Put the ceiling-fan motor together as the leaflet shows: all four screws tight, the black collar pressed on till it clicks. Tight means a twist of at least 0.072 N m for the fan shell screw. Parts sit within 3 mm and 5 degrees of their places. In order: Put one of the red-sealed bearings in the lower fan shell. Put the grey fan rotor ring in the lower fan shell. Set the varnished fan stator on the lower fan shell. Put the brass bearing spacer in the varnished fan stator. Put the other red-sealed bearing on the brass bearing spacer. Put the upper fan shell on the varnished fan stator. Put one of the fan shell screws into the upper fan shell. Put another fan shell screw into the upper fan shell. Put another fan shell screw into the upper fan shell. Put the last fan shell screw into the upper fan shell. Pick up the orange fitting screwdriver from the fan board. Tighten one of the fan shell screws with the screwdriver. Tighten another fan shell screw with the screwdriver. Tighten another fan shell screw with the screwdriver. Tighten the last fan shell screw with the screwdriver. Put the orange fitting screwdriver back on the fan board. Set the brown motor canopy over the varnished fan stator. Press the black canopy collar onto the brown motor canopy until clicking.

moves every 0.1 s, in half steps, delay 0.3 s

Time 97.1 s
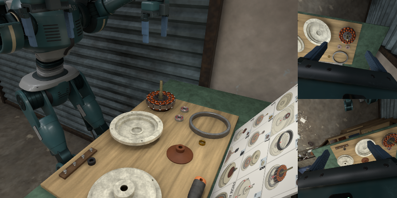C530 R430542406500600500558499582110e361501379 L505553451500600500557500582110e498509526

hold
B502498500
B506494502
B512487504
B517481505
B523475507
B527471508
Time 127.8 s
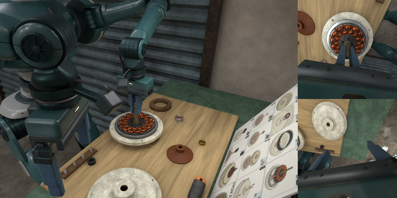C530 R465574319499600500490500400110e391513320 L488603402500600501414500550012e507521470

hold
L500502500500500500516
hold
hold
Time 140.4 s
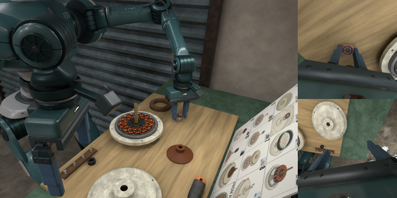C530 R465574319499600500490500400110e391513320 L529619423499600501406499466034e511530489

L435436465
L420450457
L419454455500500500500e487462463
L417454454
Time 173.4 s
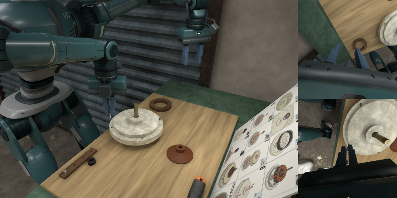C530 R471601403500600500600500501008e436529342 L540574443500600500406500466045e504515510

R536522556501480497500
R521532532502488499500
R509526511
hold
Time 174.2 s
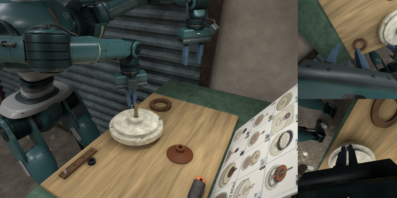C530 R483607424500600501597499526008e447535359 L540574443500600500406500466045e504515510

R497514495
R499512498
R500512500
R500512500
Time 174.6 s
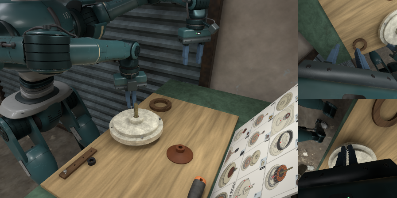C530 R483608423500600501597499526008e447536359 L540574443500600500406500466045e504515510

R500514500
R500514500
hold
hold
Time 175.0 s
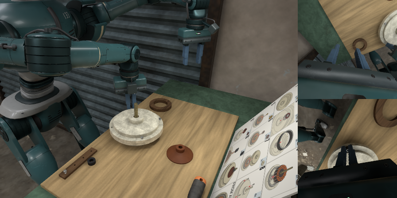C530 R483611423501600501597499526008e447537359 L540574443500600500406500466045e504515510

R499502498
R498498497
R498496497
R499496498498500501500
hold
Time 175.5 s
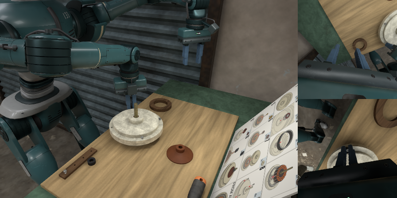C530 R483611423501600501597499526008e447538359 L540574444500600500406500466045e504515510

hold
R499498498500500500510
R499500498500500500508
hold
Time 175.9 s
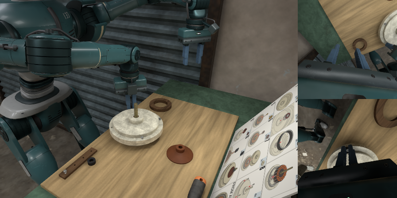C530 R483611423500600501597499526008e447537359 L540574443500600500406500466045e504515510

hold
R500496500
R498472497
R492448486500498500500
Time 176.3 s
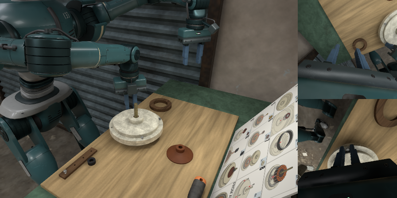C530 R483611423500600501597499526016e447537359 L540574443500600500406500466045e504515510

R473456455500490500500e473464455
R452480424500480500500
R438500404500476500500
R435508399498476501503
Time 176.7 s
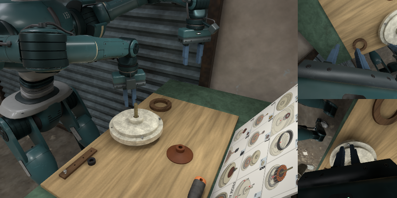C530 R480604419501600501596499529016e445532354 L540574444500600500406500466045e504515510

R435512399498476501500
R436512401498476501500
R435512399499476503500
R435512399499474503500
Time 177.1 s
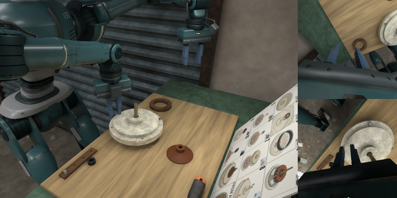C530 R467604398501600500590499545019e430531335 L540574443500600500406500466045e504515510

R438512400498474501500e390498437
R436510401498476501500
R436510401498476501500
R438514404498478501500
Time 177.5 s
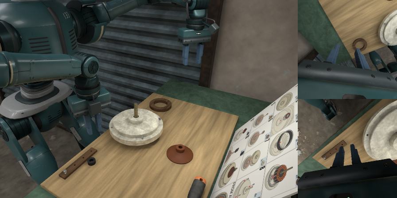C530 R454607378500600500580499560019e409532320 L540574443500600500406500466045e504515510

R454524427498482501500
R469530451498488501500
R486522476
R495510491
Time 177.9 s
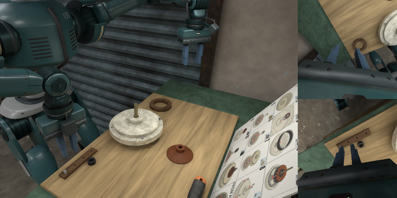C530 R441611358500600500569500573019e386535313 L539574443500600500406500466045e504515510

R500502500500500500500
hold
R501502502
R501518502
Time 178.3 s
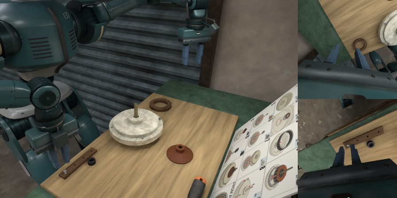C530 R440613356500600500568500574019e382536313 L540574443500600500406500466045e504515510

R502534503
R502536503e517506501
R501528502e515504502
R500516500
hold
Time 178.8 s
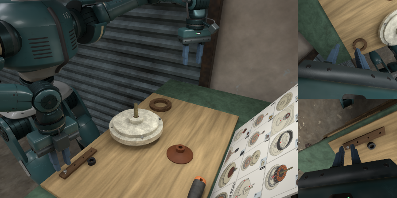C530 R440618356500600500568500574019e385538313 L540574443500600500406500466045e504515510

hold
R500498500500500500481
hold
hold
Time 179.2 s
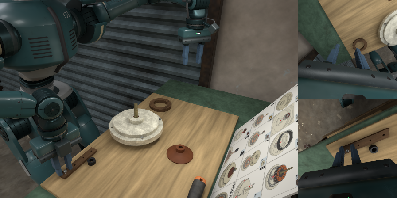C530 R440621356500600500568500573019e385538313 L540574443500600500406500466045e504515510

hold
hold
hold
R500490500
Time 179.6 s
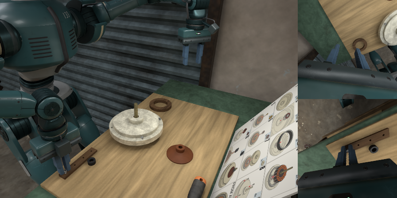C530 R440620356500600500568500573008e385538313 L540574443500600500406500466045e504515510

R503478501500498500500
R511472514500490500500
R520470530500478500500
R536472553500460500500
R548474572500448500500
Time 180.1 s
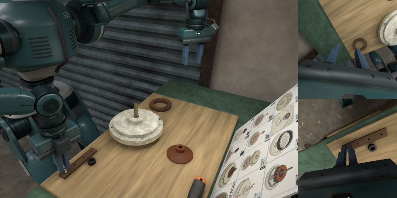C530 R441617357500600500566500575008e386537313 L539574443500600500406500466045e504515510

R555474581500442500500
R557472584502438499500e597480538
R557472584502438499500e595478546
R555474584502440499500
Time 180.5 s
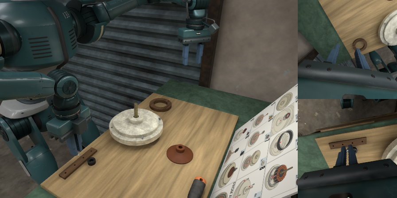C530 R451610373500600500531500595008e402534317 L540574443500600500406500466045e504515510

R553474580502442499500
R548480572500448500500
R534500549500462500500
R520518530500478500500
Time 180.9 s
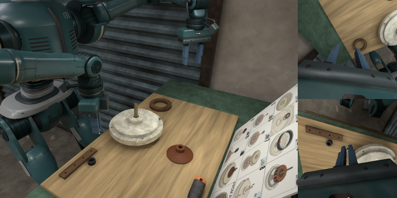C530 R461605388500600500493500600008e421531328 L540574443500600500406500466045e504515510

R507518512502492499500
R502508503
hold
R499500498500500500500
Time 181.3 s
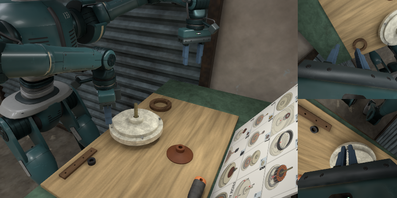C530 R466607396500600501474499597008e429532334 L540574443500600500406500466045e504515510

hold
R501504497
R501510497
R501512497
R502512499
R502510499
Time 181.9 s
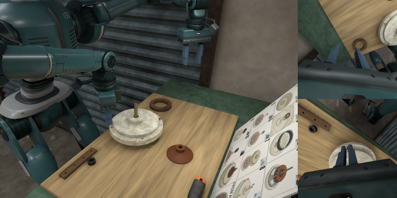C530 R466607395500600501474499597008e429533333 L540574443500600500406500466045e504515510

R500510500
hold
hold
hold
